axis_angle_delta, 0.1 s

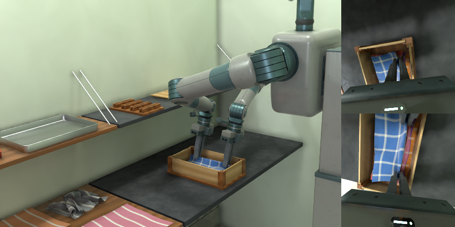R 414 -39 59, 11 21 -97, 0 -98 -21, 9. L 587 -40 58, 10 21 -97, -1 -98 -21, 9. Base. Camera -551 1476 816, 63 -73 -27, -77 -64 -4

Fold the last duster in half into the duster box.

right position: 0.0 0.3 0.4; rotation: -0.28 0.96 -0.01 0.5; gripper: 0.4
left position: 0.0 0.4 0.5; gripper: 0.4
base: 0.0 0.0 0.0
